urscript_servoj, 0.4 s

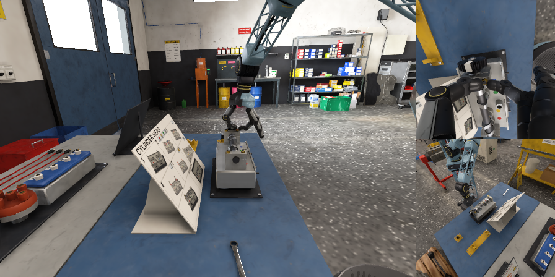R joints -46 59 -52 103 68 47 116, 749 120 171, 12 4 -99, -91 -39 -12, 6, tips 0 -17 158, 30 106 171, 0 12 160, -30 109 169. Torso joints 707. Base. Camera 256 944 465, 60 -73 -33, -78 -62 -3
servoj([-0.8000, 1.0331, -0.9063, 1.7937, 1.1928, 0.8218, 2.0329])
rq_move(245)
set_thumb([0.000, -0.017, 0.158])
set_index([0.030, 0.106, 0.171])
set_middle([0.000, 0.012, 0.160])
set_ring([-0.030, 0.109, 0.169])
set_torso([0.707])
set_base([0.000, 0.000, 0.0000])

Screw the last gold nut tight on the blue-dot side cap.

servoj([-0.8226, 1.0572, -0.9423, 1.7933, 1.2226, 0.8487, 2.2803])
rq_move(255)
set_thumb([0.000, -0.015, 0.157])
set_index([0.030, 0.107, 0.171])
set_middle([0.000, 0.008, 0.158])
set_base([0.000, 0.000, 0.0001])
